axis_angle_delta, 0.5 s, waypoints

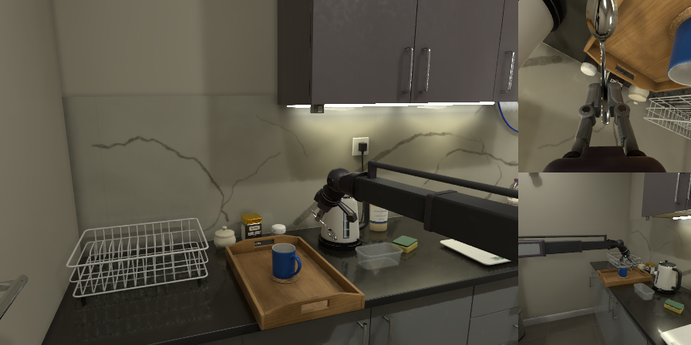R 1052 130 201, 61 1 -79, -47 81 -35, 7. Camera 55 645 582, 94 -29 -20, -29 -96 -1

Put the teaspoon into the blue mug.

position: 0.9 13.5 2.3; rotation: 0.87 -0.24 -0.43 28.4; gripper: 0.0
